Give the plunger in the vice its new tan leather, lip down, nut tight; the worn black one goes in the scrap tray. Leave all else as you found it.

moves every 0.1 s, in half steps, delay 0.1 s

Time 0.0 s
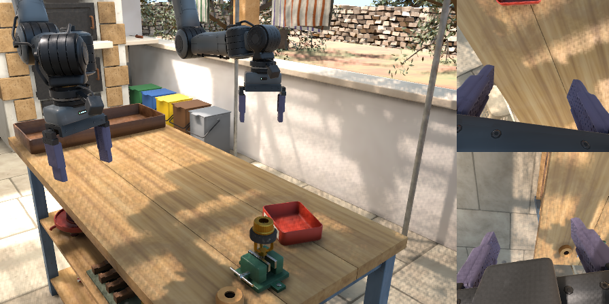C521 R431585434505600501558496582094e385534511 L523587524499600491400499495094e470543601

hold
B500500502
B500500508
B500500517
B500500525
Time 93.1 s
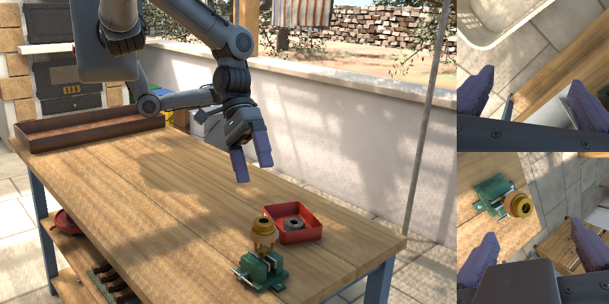C521 R514592446522577440540436434094e447489469 L510654686508600496470499405094e420611663

hold
hold
hold
hold
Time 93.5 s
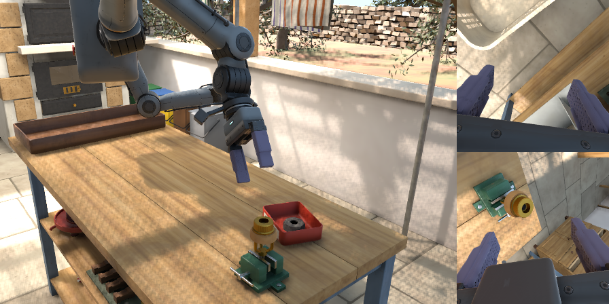C521 R514592446522577440540437434094e447489469 L510654686508600496470499405094e420611663

hold
hold
hold
hold
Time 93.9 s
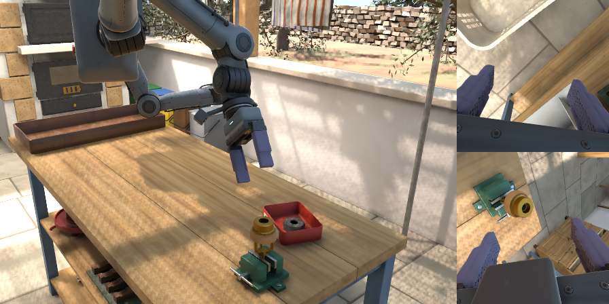C521 R514592446522577440540437434094e447489469 L510654686508600496470499405094e420611663

done
